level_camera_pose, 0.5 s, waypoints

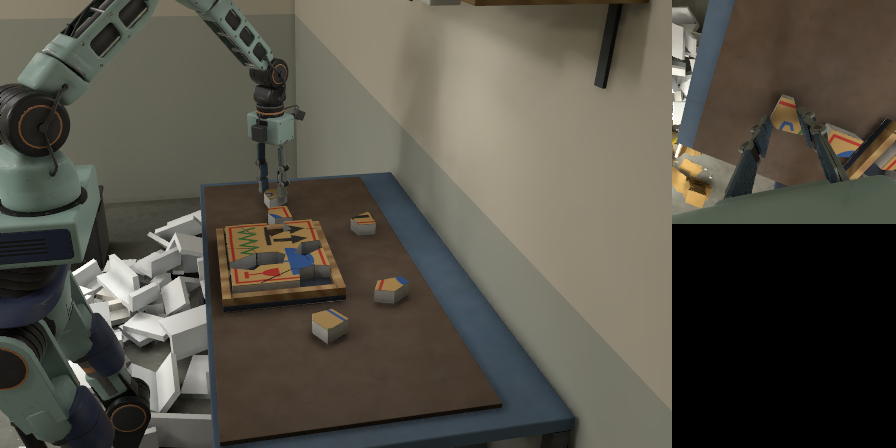R -146 627 1481, 0 100 1, 81 0 -59, 45. Base. Camera 683, 1 44 90, 100 -1 0
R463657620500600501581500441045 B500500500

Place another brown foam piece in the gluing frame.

R463646619500600501578500437033
